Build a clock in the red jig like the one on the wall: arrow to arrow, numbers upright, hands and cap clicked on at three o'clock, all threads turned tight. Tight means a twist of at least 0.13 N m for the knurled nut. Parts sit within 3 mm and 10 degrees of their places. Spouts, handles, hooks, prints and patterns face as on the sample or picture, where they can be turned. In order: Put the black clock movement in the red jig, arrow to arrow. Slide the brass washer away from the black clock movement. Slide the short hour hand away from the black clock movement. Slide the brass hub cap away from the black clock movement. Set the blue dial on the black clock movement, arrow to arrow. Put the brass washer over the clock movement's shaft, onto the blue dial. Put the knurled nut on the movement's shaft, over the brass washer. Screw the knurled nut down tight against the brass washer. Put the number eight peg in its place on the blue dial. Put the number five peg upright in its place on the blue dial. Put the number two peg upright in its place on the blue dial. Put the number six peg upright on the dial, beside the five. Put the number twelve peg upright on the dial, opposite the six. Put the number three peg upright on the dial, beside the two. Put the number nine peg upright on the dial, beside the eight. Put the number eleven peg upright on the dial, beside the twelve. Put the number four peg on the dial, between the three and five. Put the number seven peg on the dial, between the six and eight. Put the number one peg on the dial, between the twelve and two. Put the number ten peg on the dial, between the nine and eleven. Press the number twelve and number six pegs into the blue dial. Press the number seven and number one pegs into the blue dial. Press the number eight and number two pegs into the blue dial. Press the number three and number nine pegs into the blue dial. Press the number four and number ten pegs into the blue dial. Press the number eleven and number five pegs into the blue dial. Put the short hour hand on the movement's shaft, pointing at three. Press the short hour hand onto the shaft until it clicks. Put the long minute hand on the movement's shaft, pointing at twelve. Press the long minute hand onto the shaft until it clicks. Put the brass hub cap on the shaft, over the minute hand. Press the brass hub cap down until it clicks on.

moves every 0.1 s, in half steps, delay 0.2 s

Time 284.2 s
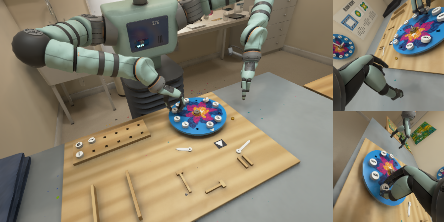C538 R497604384500600500599500489017t513523604i518553605m504553605e410529364 L565600397500600500527500596048t513502603i512420605m505463562e597518477

hold
R496498501
hold
hold
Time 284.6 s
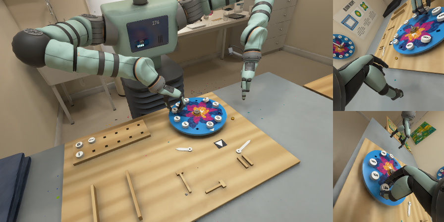C538 R497604384500600500599500489017t513523604i518553605m504552605e410529364 L565600397500600500527500596048t513502603i512420605m505463562e597518477

Rt501512497i500492498
hold
Rt501513497
Rm500495498
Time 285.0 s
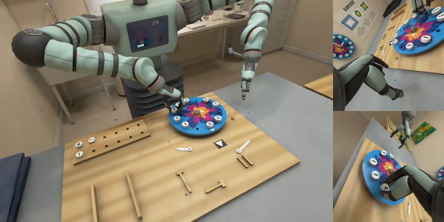C538 R497604384500600500599500489017t513523604i518553605m504552605e410530364 L565600397500600500527500596048t513502603i512420605m505463562e597518477

R499498501t501514496
R499500501i499492497
R499504501
R499504501
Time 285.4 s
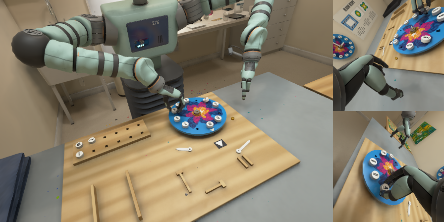C538 R497604384500600500599500489017t513523604i518553605m503552605e410530364 L565600397500600500527500596048t513502603i512420605m505463562e597518477

R499504501
R497502503
hold
hold
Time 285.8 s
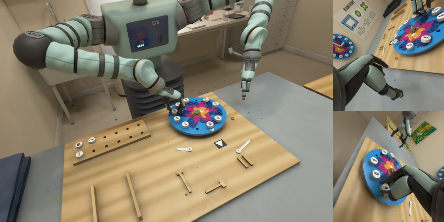C538 R497606384500600500599500489017t513524604i518553605m503552605e410531364 L565600397500600500527500596048t513502603i512420605m505463562e597518477

hold
Rt501507498i500495499m500497499
R497496500t500499500i500499500m500499500
Ri500501500m500501500
R499492501t500499500i500502500m500502500
R497478503t500499500i500502500m500503500
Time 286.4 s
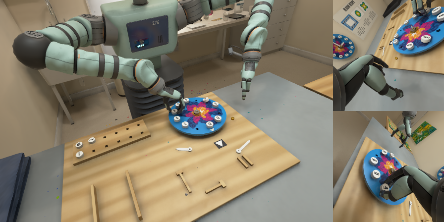C538 R497606384500600500599500489019t513522605i518554605m503553605e410531364 L565600397500600500527500596048t513502603i512420605m505463562e597518477

R492462500t500498500i500503500m500503500
R466456491t500495500i500505500m500507500
R438460481i500505500
R413476472t500497500i500504500e411466529
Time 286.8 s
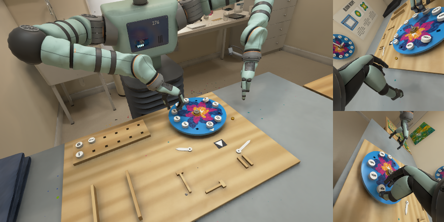C538 R494599383500600500599500489025t513520605i518557605m503557605e406525365 L566600397500600500528500596048t513502603i512420605m505463562e597518477

R396492466e401472538
R389498464
R389498464
R389500464
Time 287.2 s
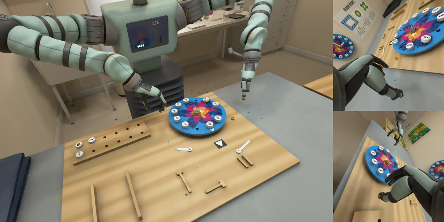C538 R476596376501600500599499489032t513517605i518561605m503562605e390520371 L565599397500600500527500596048t513502603i512420605m505463562e597518477

R391498463
R391498463
R391498463
R389498464
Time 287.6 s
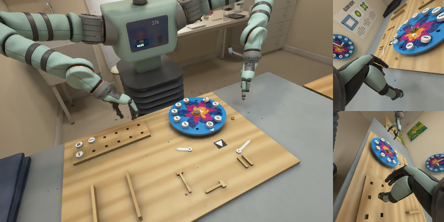C538 R452596368501600500599499489032t513517605i518561605m503562605e369517385 L565600397500600500527500596048t513502603i512420605m505463562e597518477

R392502464
R405518469
R423534474
R452544484
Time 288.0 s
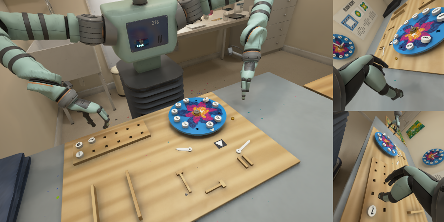C538 R427598359501600500599499489032t513517605i518561605m503562605e355518401 L565599397500600500527500596048t513502603i512420605m505463562e597518477

R482546495
R496540501
R499528501
R500514503
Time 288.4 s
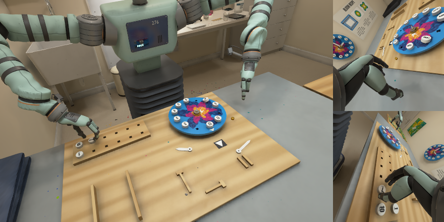C538 R420608357500600500599500489032t513517605i518561605m503562605e356520399 L565600397500600500527500596048t513502603i512420605m505463562e597518477

hold
hold
hold
Rt500504500i500498500m500497500
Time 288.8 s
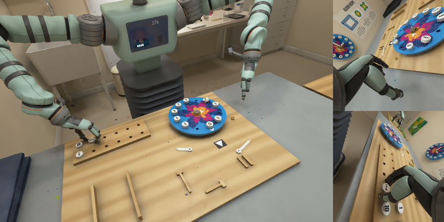C538 R420610357500600500599500489032t512517604i518561605m503562605e357521398 L565600397500600500527500596048t513502603i512420605m505463562e597518477

Rt500506500i500495500m500495500
hold
Rt500506500i500495500m500495500
Rt500507500i500495500m500495500
Ri499500500
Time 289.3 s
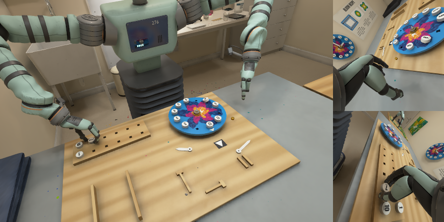C538 R420610357500600500599500489026t512518605i518557605m503557605e357521398 L565600397500600500527500596048t513502603i512420605m505463562e597518477

Rt501506499i500498500m500499500
Rt501511497i500495498m501498499
Rt502517495i500490497m501496498
Rt501516495i499490497
